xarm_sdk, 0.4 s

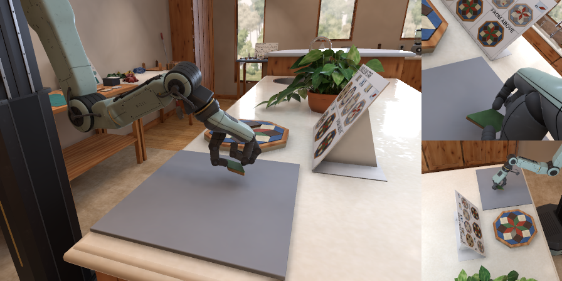R 613 -69 970, -1 -1 -100, 97 25 -1, 19, tips 22 30 129, 23 82 130, 8 53 76, -13 50 68. Base. Camera 692 -722 1297, -20 91 -36, 98 20 -3
arm.set_servo_cartesian([613.5, -69.1, 969.7, -179.3, 0.4, 104.3])
arm.set_gripper_position(138)
arm.move_thumb(22.2, 29.9, 128.9)
arm.move_index(22.9, 81.8, 130.5)
arm.move_middle(8.0, 53.4, 75.7)
arm.move_ring(-13.3, 50.3, 68.2)
base.move(0.0, 0.0, 0.0)

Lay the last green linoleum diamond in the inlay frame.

arm.set_servo_cartesian([620.7, 29.1, 969.3, -179.6, 0.4, 89.5])
arm.set_gripper_position(27)
arm.move_thumb(23.2, 35.3, 126.9)
arm.move_index(24.0, 76.5, 127.8)
arm.move_middle(8.0, 53.5, 75.5)
arm.move_ring(-14.3, 52.2, 67.5)
